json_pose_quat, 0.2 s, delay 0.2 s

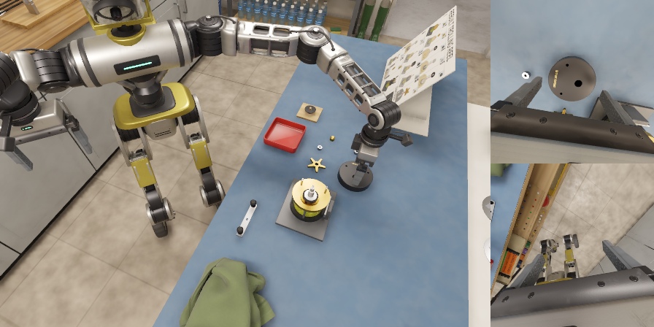R 344 -211 309, 0 0 -100, 0 -100 0, 110. L 479 531 64, 0 0 -100, 71 -71 0, 110. Base. Camera 862 25 793, -57 21 -79, 36 93 -2
{"right": {"position": [0.344, -0.211, 0.309], "rotation": [0.000, -1.000, 0.000, 0.000], "gripper": 0.110}, "left": {"position": [0.479, 0.531, 0.064], "rotation": [0.000, 0.924, 0.382, 0.001], "gripper": 0.110}, "base": [0.000, 0.000, 0.000]}

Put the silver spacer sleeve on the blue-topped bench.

{"left": {"position": [0.483, 0.515, 0.150], "rotation": [0.000, 0.923, 0.386, 0.001]}}
